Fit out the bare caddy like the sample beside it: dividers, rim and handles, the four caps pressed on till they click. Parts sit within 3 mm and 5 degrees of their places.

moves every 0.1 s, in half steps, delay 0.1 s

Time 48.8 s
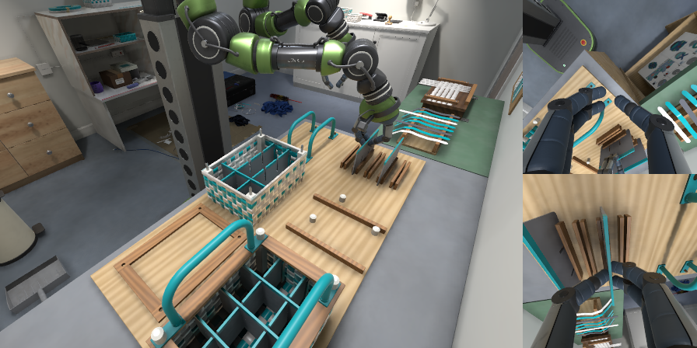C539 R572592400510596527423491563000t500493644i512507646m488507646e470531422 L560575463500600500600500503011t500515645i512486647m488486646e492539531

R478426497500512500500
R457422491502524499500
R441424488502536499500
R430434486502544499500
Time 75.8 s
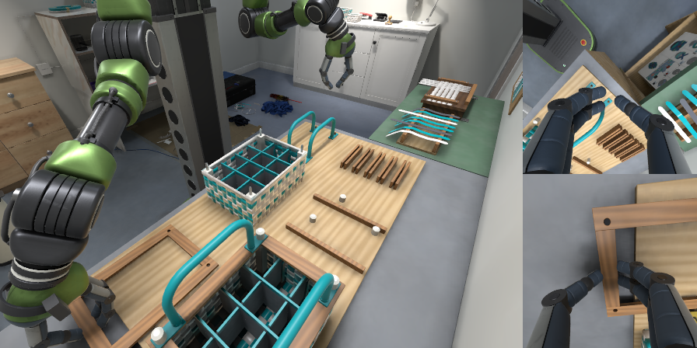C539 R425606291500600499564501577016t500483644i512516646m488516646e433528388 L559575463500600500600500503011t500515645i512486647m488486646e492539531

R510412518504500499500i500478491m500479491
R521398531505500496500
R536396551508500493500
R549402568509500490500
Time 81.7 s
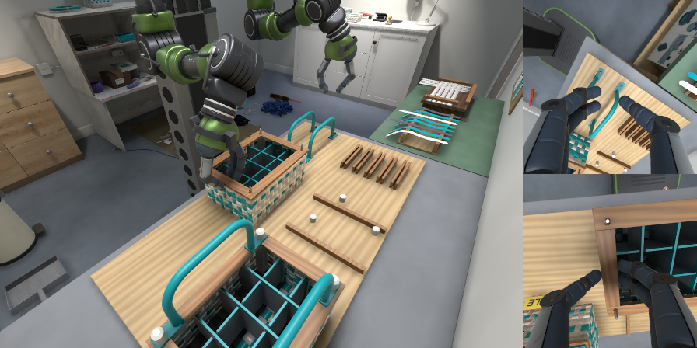C539 R478585355503600505564494577024t500479645i512520647m488520646e433540431 L553574445494600503596507472025t500522646i512480647m488480646e500540520

R435446497496486501500 L459504392504556511500
R403460493496478501500 L463516405503550509500
R381472492494474502500 L470528424503538508500
R372484491495472504500t500499501 L483536455502524506500
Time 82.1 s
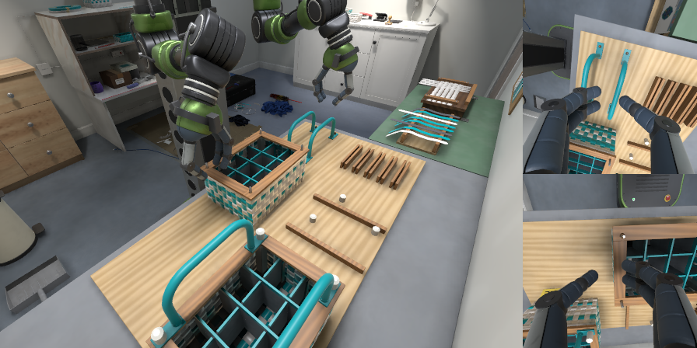C539 R469577354502600504558495581033t500475645i512525647m488525647e430540435 L547575428489599508582513445025t500522646i512480647m488480646e505539510

R375492492493472504500 L491536480
R394496492492476503500 L499528496
R418498494494482502500 L501518502
R453500497496490501500
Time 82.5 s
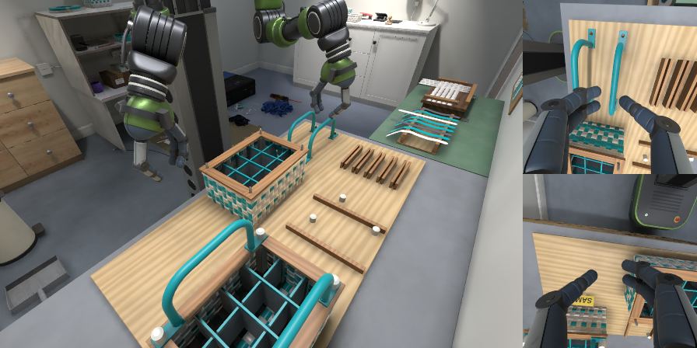C539 R447575352501600501543498590034t500474646i512525647m488525647e426539446 L545581422488599511576516437025t500522646i512480647m488480646e506539506

L499504503
hold
hold
hold
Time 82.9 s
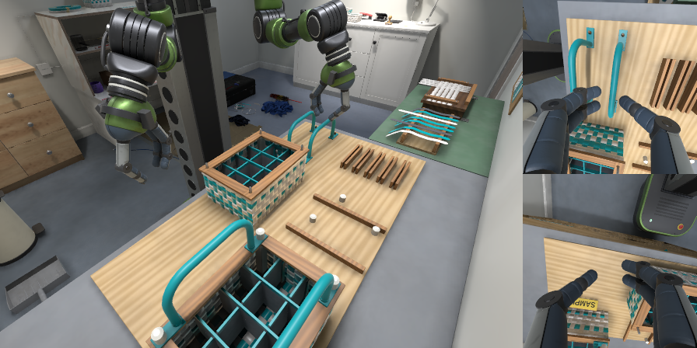C539 R441576351500600500539500592034t500474646i512525647m488525647e427539449 L545582422488599510576516437025t500522646i512480647m488480646e506539506

hold
hold
L501498502
L501498504
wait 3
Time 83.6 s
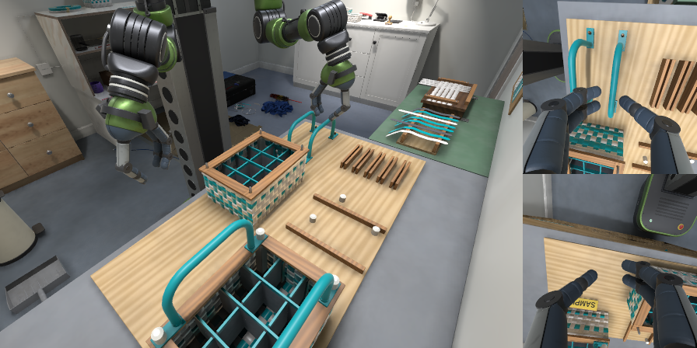C539 R441576351500600500539500592034t500474646i512525647m488525647e427539449 L545582422488599510576516437025t500522646i512480647m488480646e506539506

L501518504
L502538506
L502548506
L501542504
L501526502
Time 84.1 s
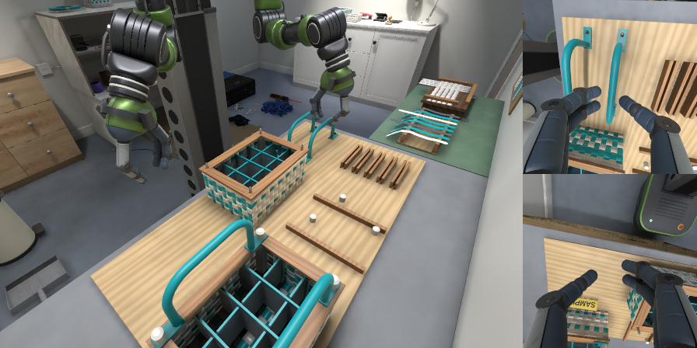C539 R441576351500600500539500592034t500474646i512525647m488525647e427539449 L545588423488599511576516437025t500522646i512480647m488480646e506539507

R499498503
hold
hold
Lt500496500i500504500m500504500
Lt500495500i500505500m500505500
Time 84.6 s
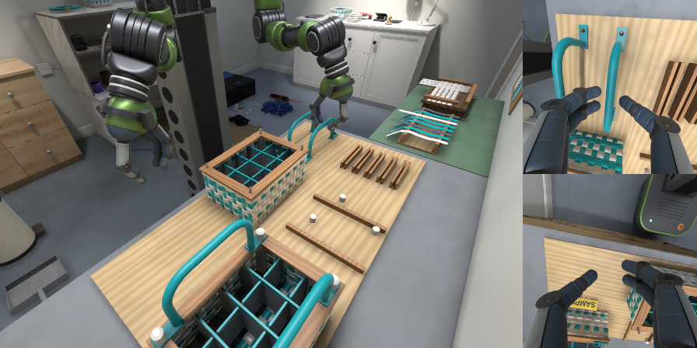C539 R441575351500600500539500592034t500474646i512525647m488525647e427539449 L546591423488599510576516437025t500522646i512480647m488480646e506539507

Lt500495500i500505500
Lt500495500i500505500m500505500
Lt500495500i500505500m500505500
Lt500495500i500505500m500505500
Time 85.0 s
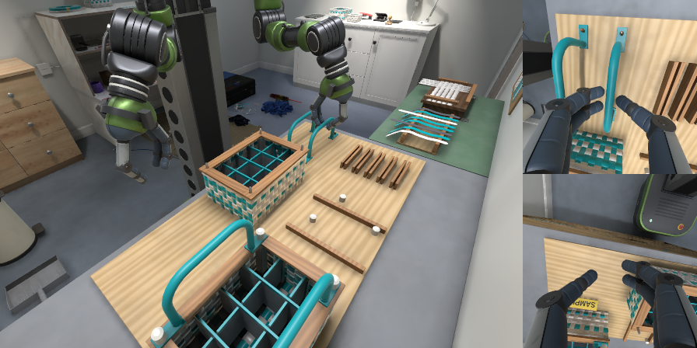C539 R441575351500600500539500592034t500474646i512525647m488525647e427539449 L546591423488599510576516437013t500516646i512485647m488485646e506539507

Lt500495500i500505500m500505500
Lt500499500i500501500m500501500
Lt500489495i500508496m500508496
Lt500480489i500516492m500515492
L499496503t500474484i500521489m500520489
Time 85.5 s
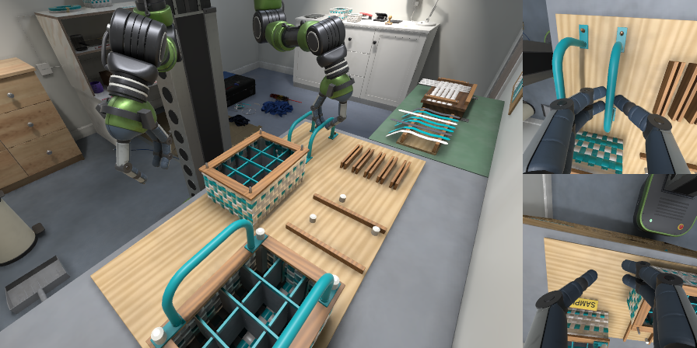C539 R441575351500600500539500592034t500474646i512525647m488525647e427539449 L545591423488599510576516437008t500513646i512488647m488488647e506539507

L499480503i500520490m500520490
L499458503t500476487i500521490m500520491
L498434501
L497418497498502501500
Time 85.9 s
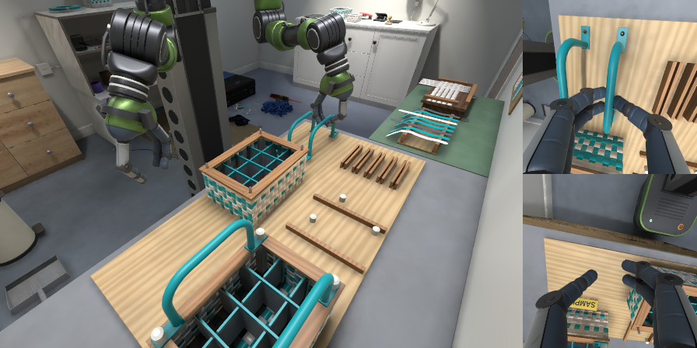C539 R441575351500600500539500592034t500474646i512525647m488525647e427539449 L545586423488599510576516437005t500511644i512488646m488488646e506539507

L489400487498506501500
L482388472500508500500
L469388452500512500500
L456398433501512502500
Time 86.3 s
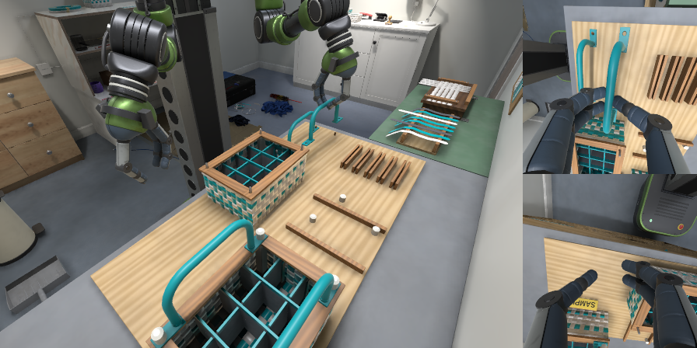C539 R441575351500600500539500592034t500474646i512525647m488525647e427539449 L544571420488599510574515435005t500511644i512488646m488488646e507538503

L443420414501512502500
L437438401501508502500
L432460394503504501500
L429472391503500503500
